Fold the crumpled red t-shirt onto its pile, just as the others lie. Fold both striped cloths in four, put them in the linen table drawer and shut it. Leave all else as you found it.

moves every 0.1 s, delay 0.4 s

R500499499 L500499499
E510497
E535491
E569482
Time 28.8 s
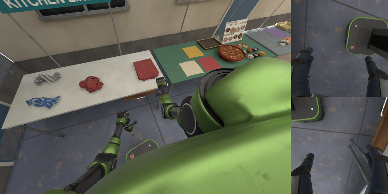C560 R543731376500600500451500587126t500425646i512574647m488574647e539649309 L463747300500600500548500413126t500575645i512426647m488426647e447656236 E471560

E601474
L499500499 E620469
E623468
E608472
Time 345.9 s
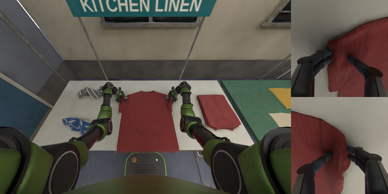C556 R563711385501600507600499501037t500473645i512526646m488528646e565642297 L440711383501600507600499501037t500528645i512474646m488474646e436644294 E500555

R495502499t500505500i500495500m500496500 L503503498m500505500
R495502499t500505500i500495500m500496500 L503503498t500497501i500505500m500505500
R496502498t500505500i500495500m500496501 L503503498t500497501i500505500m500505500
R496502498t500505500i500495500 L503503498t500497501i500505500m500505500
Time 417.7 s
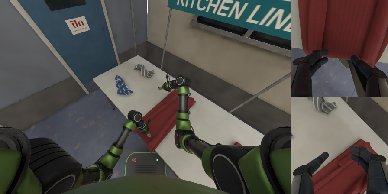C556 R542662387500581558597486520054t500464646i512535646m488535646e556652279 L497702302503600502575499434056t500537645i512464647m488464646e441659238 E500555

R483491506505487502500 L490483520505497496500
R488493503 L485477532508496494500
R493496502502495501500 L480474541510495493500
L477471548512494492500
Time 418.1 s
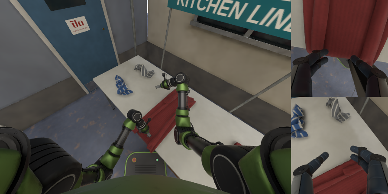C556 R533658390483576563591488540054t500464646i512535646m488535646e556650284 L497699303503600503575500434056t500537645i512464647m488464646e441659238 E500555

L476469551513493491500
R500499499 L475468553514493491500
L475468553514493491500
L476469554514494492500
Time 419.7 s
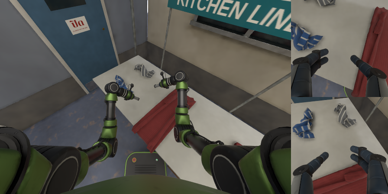C556 R529656392475573563587488548054t500464646i512535646m488535646e556649286 L475666369524583551586506449056t500537645i512464647m488464646e445656269 E500555

L495488526506500499500
L497493514
hold
L499498502
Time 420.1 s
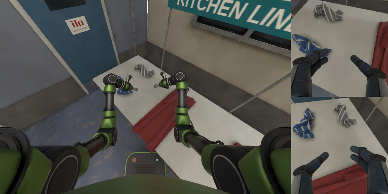C556 R529656392475573563587488548054t500464646i512535646m488535646e556649286 L472659386525576560586511450056t500537645i512464647m488464646e444651282 E500555

hold
hold
hold
hold
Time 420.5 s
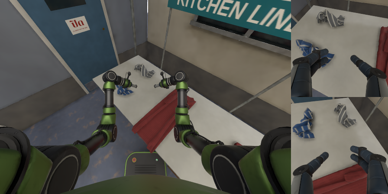C556 R529656392475573563587488548054t500464646i512535646m488535646e556649286 L471656392526574563586512451056t500537645i512464647m488464646e443649286 E500555

B502502495
L500499498 B504507485
B507512473
B511517462
B514522452
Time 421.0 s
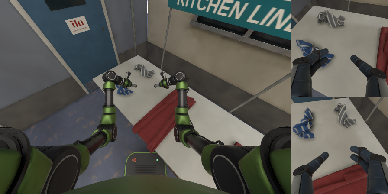C556 R529656392475573563587488548054t500464646i512535646m488535646e556649286 L471656392526574563586512451056t500537645i512464647m488464646e443649287 E500555

B516526443
B519528435
B521531429
B522533425
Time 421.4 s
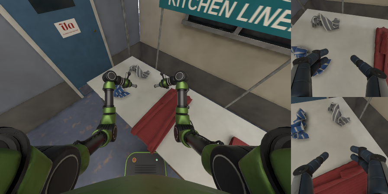C556 R528656392475573563587488548054t500464646i512535646m488535646e555649287 L470656392526574563586512451056t500537645i512464647m488464646e442649286 E500555

B523534422
B524534420
B524534420
B524534422
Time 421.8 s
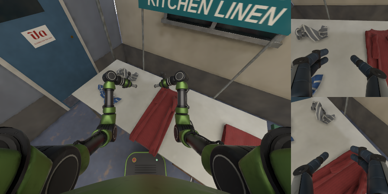C556 R529656392475573563587488548054t500464646i512535646m488535646e556649287 L471656392526574563586512451056t500537645i512464647m488464646e443649284 E500555

B522533426
B520530431
B518527438
B516523446
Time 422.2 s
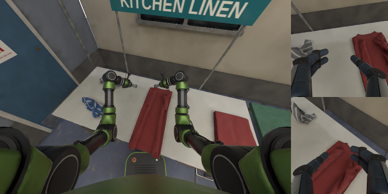C556 R529656392475573563587488548054t500464646i512535646m488535646e556649287 L471656392526574563586512451056t500537645i512464647m488464646e443649284 E500555

B513520455
B510515465
B506510476
B503505488
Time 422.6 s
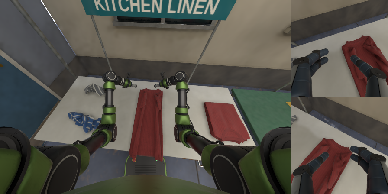C556 R529656391475573563587488548054t500464646i512535646m488535646e556649286 L471656392526574563586512451056t500537645i512464647m488464646e443649285 E500555

hold
hold
hold
hold
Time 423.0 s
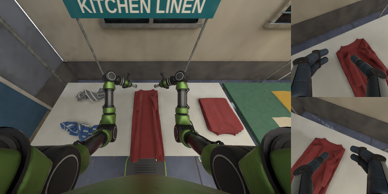C556 R529656391475574563587488548054t500464646i512535646m488535646e556649285 L471656391526574563586512451056t500537645i512464647m488464646e443649286 E500555

hold
hold
hold
hold
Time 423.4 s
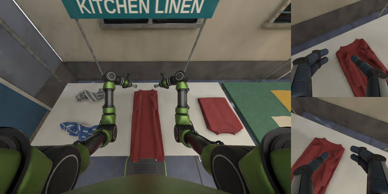C556 R529656392475573563587488548054t500464646i512535646m488535646e555649286 L471656392526574563586512451056t500537645i512464647m488464646e443649287 E500555

R500501499 L500501499
R500507499e500507501 L500507499e500507501
R500516499e500516501 L500516499e500516501
R500525499e500524501 L500525499e500524501
R500532499e500528500 L500532499e500528500
